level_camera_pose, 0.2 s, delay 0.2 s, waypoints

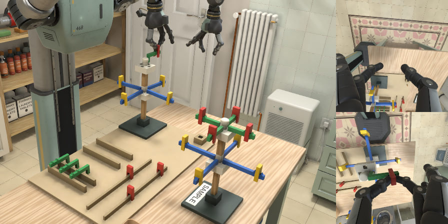R -20 437 1415, 8 99 11, 57 -14 81, 4, tips 0 -9 142, 23 77 145, 0 12 145, -23 78 146. L 217 500 1592, -1 100 0, 82 1 -57, 40, tips 0 30 145, 23 -101 130, 0 -28 147, -23 -100 131. Base. Camera 795, 3 46 89, 100 -6 0
R495609604508599511557486581004t500500500i500500500m500500500r500500500 L554625648499600500582501443040t500500500i500500500m500500500r500500500 B500500500

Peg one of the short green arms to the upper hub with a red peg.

R495610604508599511557486581000t500537472m500445447 Li500498499r500497497
